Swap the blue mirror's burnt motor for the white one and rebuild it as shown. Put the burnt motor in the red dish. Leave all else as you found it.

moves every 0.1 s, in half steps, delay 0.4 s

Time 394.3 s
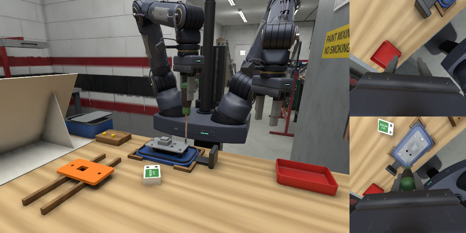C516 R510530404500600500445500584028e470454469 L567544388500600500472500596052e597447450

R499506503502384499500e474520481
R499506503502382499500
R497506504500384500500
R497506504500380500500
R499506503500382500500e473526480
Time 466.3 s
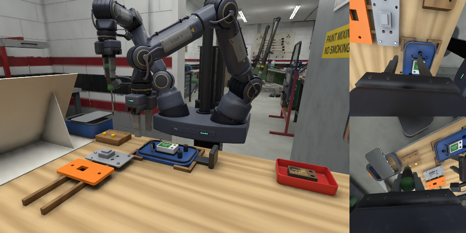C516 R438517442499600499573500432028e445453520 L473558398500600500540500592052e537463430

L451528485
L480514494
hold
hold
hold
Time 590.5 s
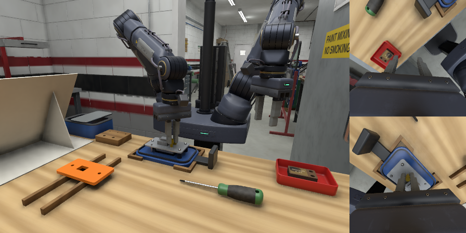C516 R499565397500600500410500457012e456470452 L567544388500600500471500596052e600448449

hold
R499500503500500500510
R499500503500500500507
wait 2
R499492503 L495500503500502500536
R499456503 L472506502500516500500
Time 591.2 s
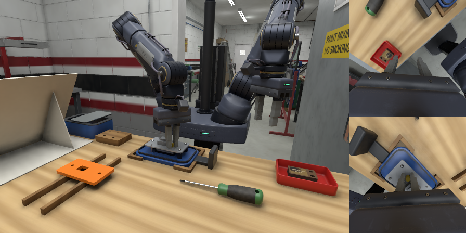C516 R499569397500600500410500456012e456472451 L567544388500600500471500596052e600448449

R493424499500498500540 L447512501500530500500
R467432487500490500540 L434516500500536500500
R440462475500480500540 L431516499500538500500
R420484467500474500540 L433516498498538501500
R408494464500470500540 L434516500498538501500
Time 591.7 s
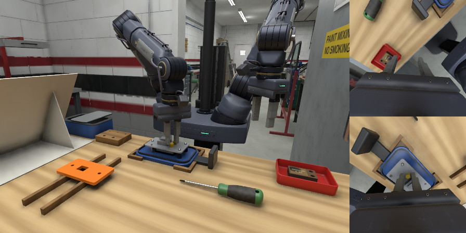C516 R498563397500600500410500456019e455471452 L563545388500600500479500598063e600448447

R405500463500470500540 L435516502500536500500
R404500461500468500540 L434518500500536500500
R406498460501468502535 L436522501498538501500
R407498462498468501500e470538488 L443528500498534501500
R410500463498470501500e472542487 L463554502500522500500
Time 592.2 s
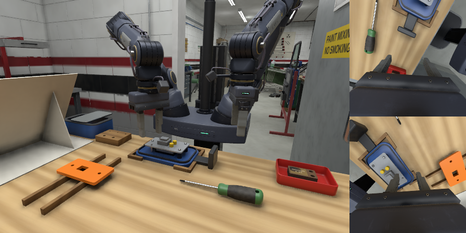C516 R480555389500600500421500438053e448471456 L545550387500600500515500599088e592449437

R407500462500470500500 L481574502
R408500459500468500500 L494552501
R412504464498470501500 L501516502
R438530476499478503500
R465552486499488503500
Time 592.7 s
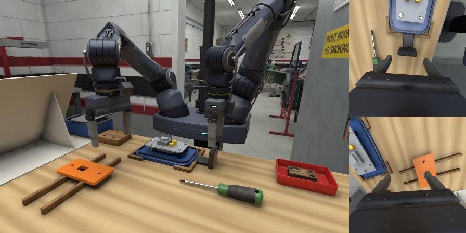C516 R454555378500600500443500418095e440480454 L531561387500600500541500591088e582454426

R486542493
hold
hold
hold
R501498502
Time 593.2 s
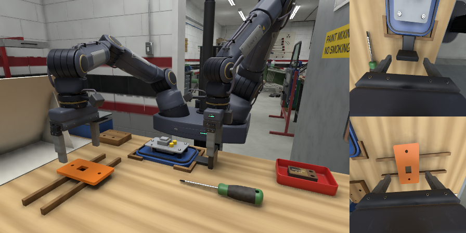C516 R437563370500600501460501408095e437492448 L531565387500600500541500591088e579456422

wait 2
R504518503500498500500
R505538502 L501504502
R504542503 L498526501
R501532502 L498550501
R501528502 L500558500
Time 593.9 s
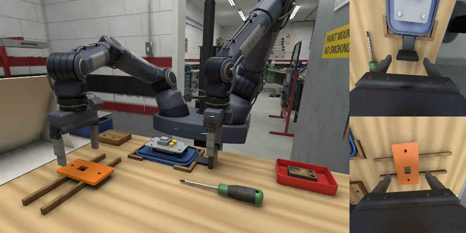C516 R437564370500600500460500408095e437493448 L531565387500600500541500591088e579456422

R501524502 L501550502
R499514503 L501528502
hold
hold
R503498501500500500460 L501498502500500500460
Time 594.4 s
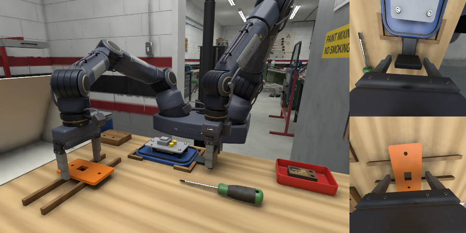C516 R437574370500600500461500408095e436496447 L530576387500600500541500591088e575459418

R503498501500500500460 L501498502500500500460
R501498502500500500460 L501498502500500500460
hold
R501498502500500500460 L501500502500500500460
R501498502500500500490 L501500502500500500460
R501498502500500500490 L501498502498500501490
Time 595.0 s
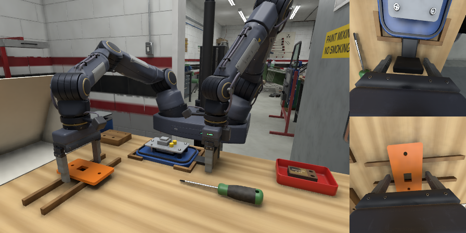C516 R437575370500600500461500408095e436497446 L530578387500600500541500591088e574460416

R501498502500500500490 L501498502498500501490
L501500502500500500490
hold
hold
hold
hold
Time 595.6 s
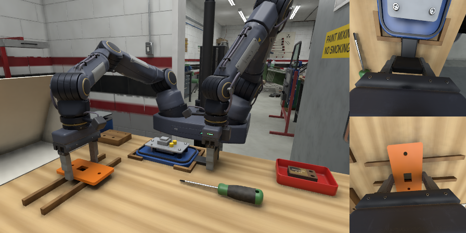C516 R437575370500600500461500408075e436497446 L530578387500600500541500591064e574460416

hold
R501454502
R504412503e508468512 L500502500
R516402510e508460516
R530426521e505460520
R556458535
R578486549
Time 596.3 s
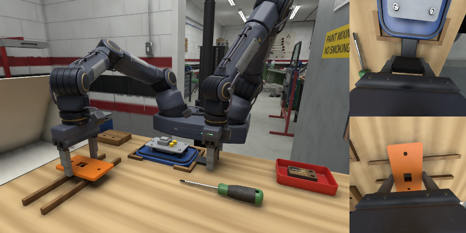C516 R437569370500600500461500408075e436496447 L531578387500600500541500591064e574460416

R588498556
R592498558499502498500
R591498557
R592498558
R594496558
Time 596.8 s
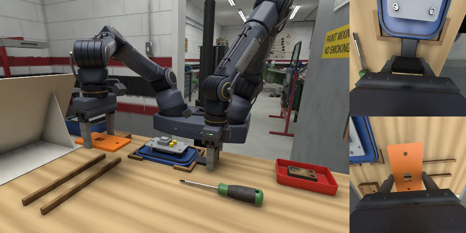C516 R451556379499600500461500408075e437483453 L531578387500600500541500591064e573460416

R591498557e519478509
R589498558e520482506
R586502555500502500500
R563516541
R538530524502500499500
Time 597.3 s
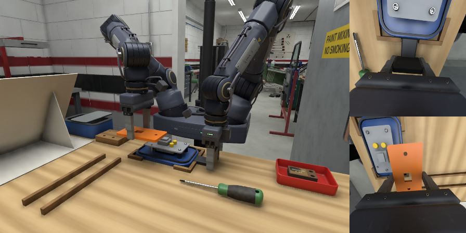C516 R475556394500600500460499408075e441473460 L531578387500600500541500591064e573460416

R517524512
hold
hold
R501498502
hold
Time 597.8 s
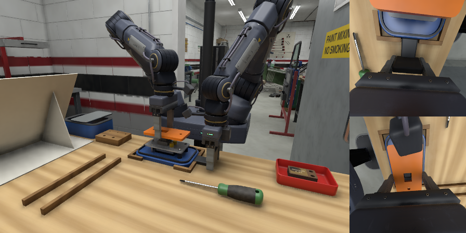C516 R492561404500600500459500409075e447469460 L531578387500600500541500591064e573460416

hold
R502508499495500509500 L499502503501500502500
R502516499491500518500
R503516501
R501510502497500504500
R494504501
R491504500
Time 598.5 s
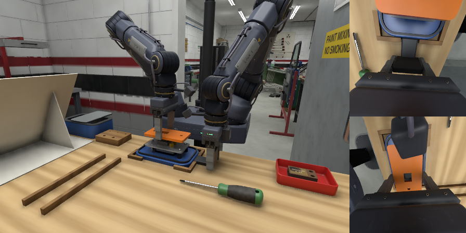C516 R492562404498600499459498409075e448469459 L531578387501600500541500591064e573460416

R488504499
R488502499
R488502499501500497500
R491504500501500493500
R496506502503500492500 L500502500
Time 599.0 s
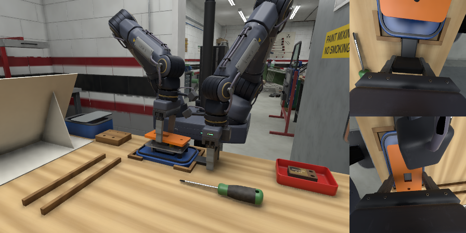C516 R492564404492600496459493409075e450469458 L531578387500600500541500591064e573460416

R499506503503500492500
R501506502502500495500
R502508504
R501508502500500500500
hold
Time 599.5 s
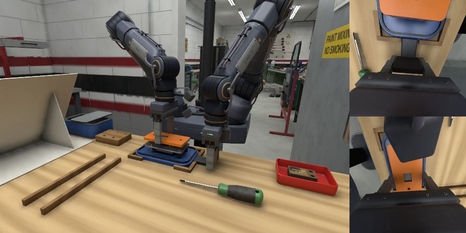C516 R492565404498600498460498409075e447470458 L530578387500600500540500592064e573460416

R501506502
hold
hold
R501512502
R501516502
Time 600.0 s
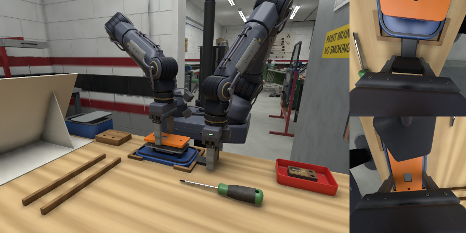C516 R492565404500600500460500409075e446471457 L531578387500600500540500591064e573460416

R499520503
R499522503
R499524503
hold
hold
R499522503
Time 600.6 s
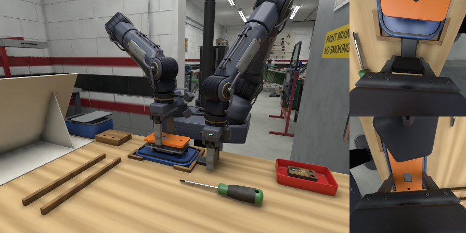C516 R492566404500600500460500409075e447471457 L531578387500600500541500591064e573461415

R499516503
R499508503
R499500503
R499494503
R499492503
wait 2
R501492502499500498521 L501502502
hold
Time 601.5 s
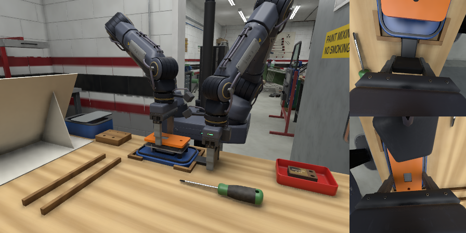C516 R492565404500600500459500409075e447471457 L531578387500600500541500591064e574461416

hold
hold
hold
hold
R497482504500500500514
R492446511500504500500
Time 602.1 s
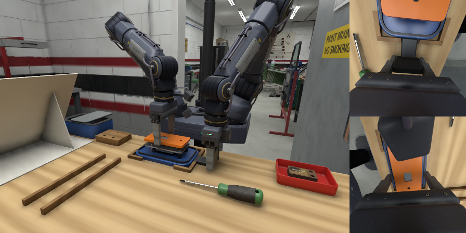C516 R492564404501600500459500409096e447471458 L530578387500600500541500591064e574460416

R479438525500514500500
R459464544500526500500e479470559
R444490560500534500500e474472567
R438500565500536500500
R439498567500536500500
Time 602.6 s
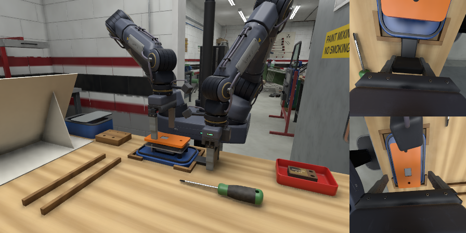C516 R491557405501600499457500410110e446468461 L530578387500600500541500591064e574460416

R439498567502536499500
R439498567503538501500
R439498564503538501500
R438498565500538500500
R437500563500536500500
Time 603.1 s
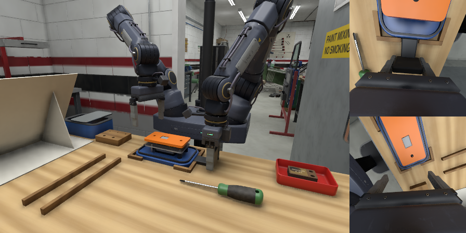C516 R475555421501600499431500428110e442460480 L531578387500600500541500591064e573460415

R434500562501536502500
R433498556500536500500
R431498550502536499500
R426498548503538501500
R423498543501538502500
